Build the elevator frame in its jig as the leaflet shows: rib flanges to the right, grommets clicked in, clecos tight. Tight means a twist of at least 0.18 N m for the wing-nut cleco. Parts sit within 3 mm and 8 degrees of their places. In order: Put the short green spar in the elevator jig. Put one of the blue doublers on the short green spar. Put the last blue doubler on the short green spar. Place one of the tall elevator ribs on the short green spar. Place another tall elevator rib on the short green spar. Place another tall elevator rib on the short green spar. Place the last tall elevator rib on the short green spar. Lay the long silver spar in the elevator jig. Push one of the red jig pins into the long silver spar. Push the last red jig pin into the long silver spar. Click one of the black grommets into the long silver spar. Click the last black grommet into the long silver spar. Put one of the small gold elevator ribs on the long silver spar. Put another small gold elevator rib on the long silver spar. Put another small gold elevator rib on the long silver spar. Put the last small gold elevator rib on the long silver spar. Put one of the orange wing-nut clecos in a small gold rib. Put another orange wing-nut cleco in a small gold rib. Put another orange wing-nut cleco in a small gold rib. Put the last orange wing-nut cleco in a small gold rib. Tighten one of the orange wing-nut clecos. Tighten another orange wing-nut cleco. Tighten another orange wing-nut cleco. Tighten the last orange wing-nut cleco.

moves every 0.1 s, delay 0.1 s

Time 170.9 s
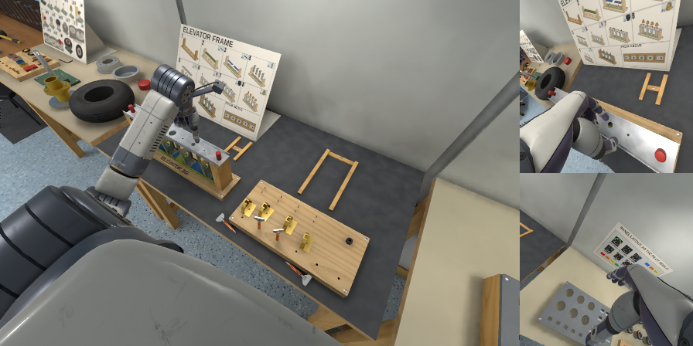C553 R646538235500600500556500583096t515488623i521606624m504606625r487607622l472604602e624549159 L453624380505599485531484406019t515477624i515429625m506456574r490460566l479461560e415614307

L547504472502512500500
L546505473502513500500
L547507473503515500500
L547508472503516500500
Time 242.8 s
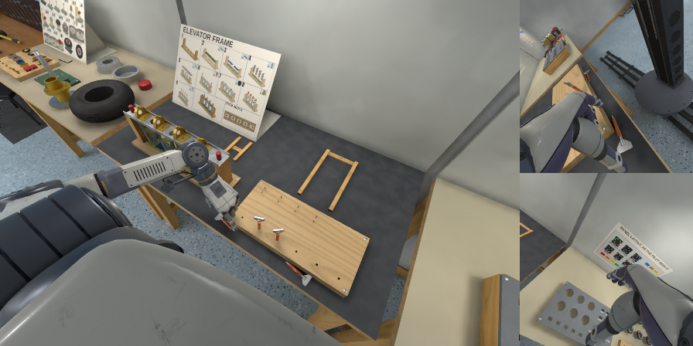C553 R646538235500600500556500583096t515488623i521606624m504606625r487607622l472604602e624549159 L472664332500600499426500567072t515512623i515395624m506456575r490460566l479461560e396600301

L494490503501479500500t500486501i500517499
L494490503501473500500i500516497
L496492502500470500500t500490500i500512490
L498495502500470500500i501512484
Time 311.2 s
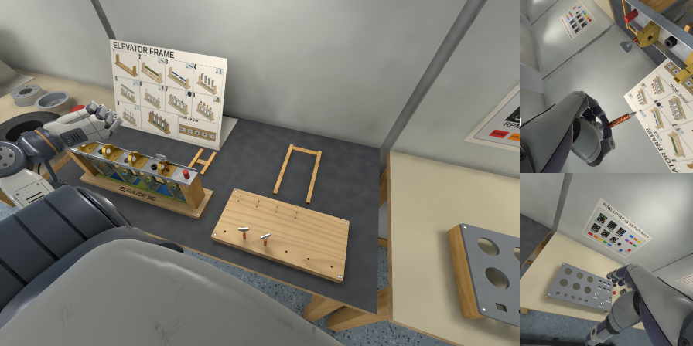C553 R646539235500600500556500583096t515488623i521606624m504606625r487607622l472604602e624549159 L401595369495508600400501494000t518464606i519446607m507455563r489457556l478458551e427633275

L472542509504494501500
L476537507503495500500
L482528506502496500500t501494497r500500499
L489518504t501493497
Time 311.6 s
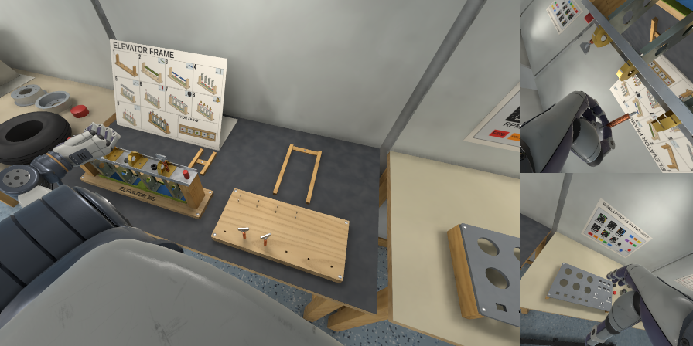C553 R646539235500600500556500583096t515488623i521606624m504606625r487607622l472604602e624549159 L389612373486502599401502486000t518464606i519446607m507455563r489457556l478458551e430634275

L495508502
Lt501494497
Lt501497499i501504498
Lr500500501
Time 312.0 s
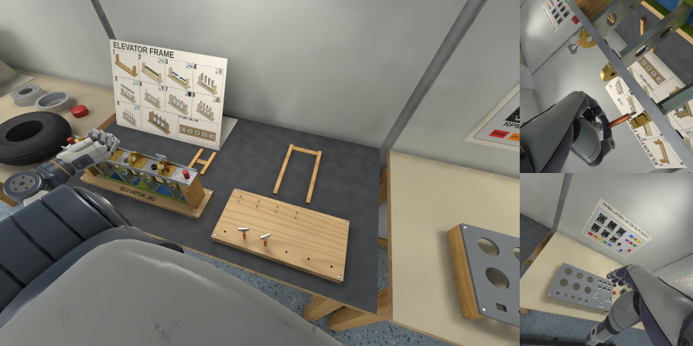C553 R646539235500600500556500583096t515488623i521606624m504606625r487607622l472604602e624549159 L386617374485501599401502484000t518464606i519446607m507455563r490457556l478458551e430633276

Lm500500501l501501501
Lm500500502r500501502
L501500500
hold
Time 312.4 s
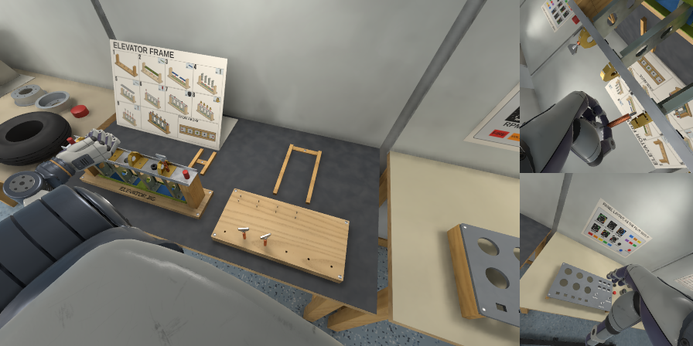C553 R646539235500600500556500583096t515488623i521606624m504606625r487607622l472604602e624549159 L386617374484501599401502484000t518464607i519446608m507455564r490457557l478459552e430633276

L501499500
hold
hold
hold
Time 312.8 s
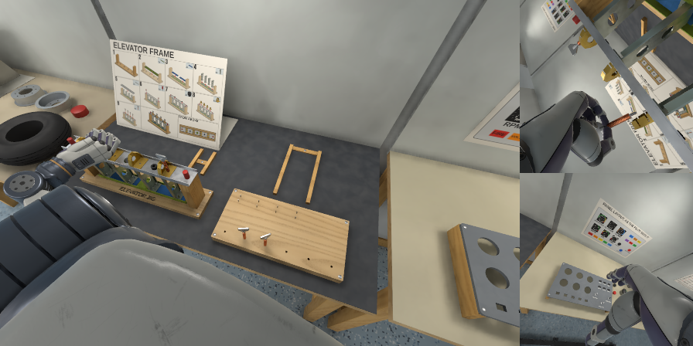C553 R646539235500600500556500583096t515488623i521606624m504606625r487607622l472604602e624549159 L386617374484501599401502484000t518464607i519446608m507455565r490458558l479459552e430634276

L498501500499500498500
L496501500498500496500
L495501500498500495500
L496503500498500496500
L497505501498500498500
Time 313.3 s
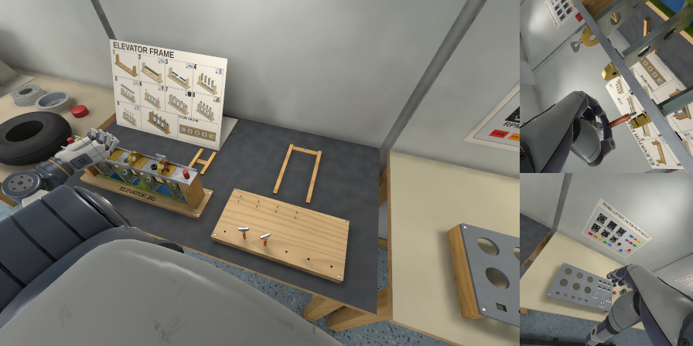C553 R646539235500600500556500583096t515488623i521606624m504606625r487607622l472604602e624549159 L385617374485504599401506484000t518464607i519446608m507455565r490458558l479459552e429633276

L498505500499500499500
L499505500
L500506500
L500506500
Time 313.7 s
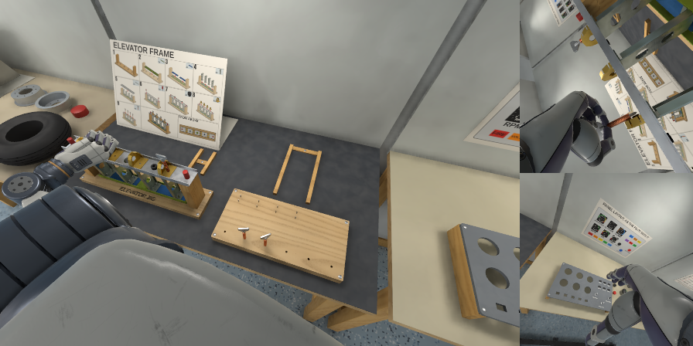C553 R646539235500600500556500583096t515488623i521606624m504606625r487607622l472604602e624549159 L384619374485506599402508484000t518464607i519446608m507455565r490458558l479459552e428633276

L500505500
L500504500
L500505500
L500505500
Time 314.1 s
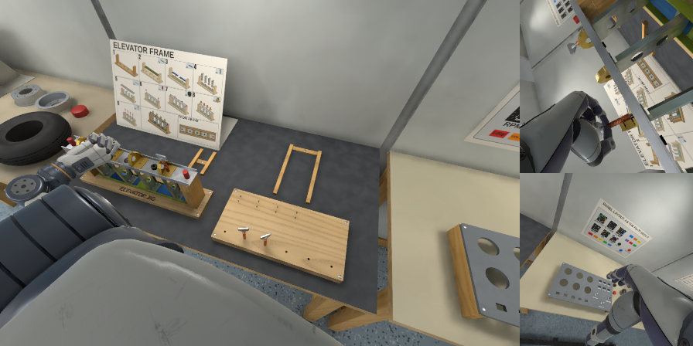C553 R646539235500600500556500583096t515488623i521606624m504606625r487607622l472604602e624549159 L384622374485506599402508484000t518464607i519446608m507455565r490458558l479459552e429633276

hold
L501502500
hold
L500501500
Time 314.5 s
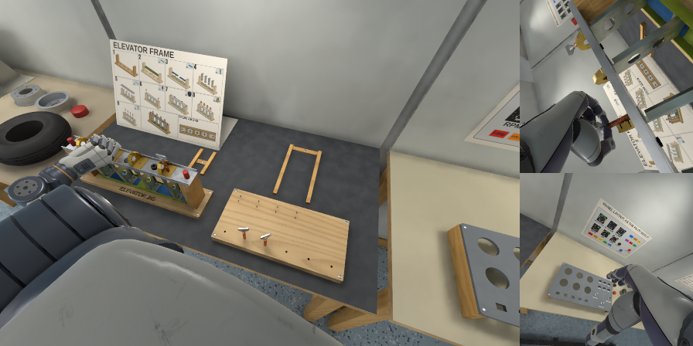C553 R646539235500600500556500583096t515488623i521606624m504606625r487607622l472604602e624549159 L384623374485506599402508484000t518464607i519446608m507455565r490458558l479459552e429633276

L500501500
L500502500
L500504500
L500505500
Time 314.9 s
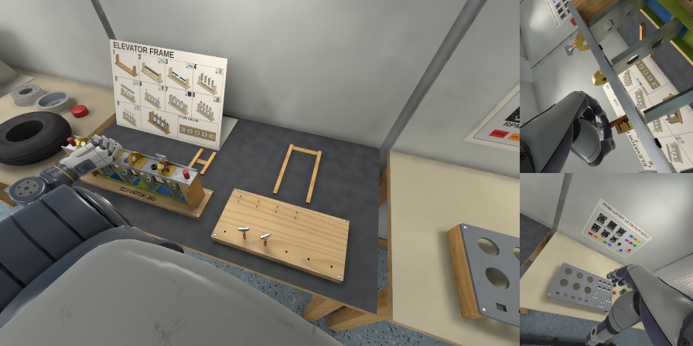C553 R646539235500600500556500583096t515488623i521606624m504606625r487607622l472604602e624549159 L384624374485506599402508484000t518464607i519446608m507455565r490458558l479459552e429633276

L500505500e504501503
L500504500
hold
L500500500
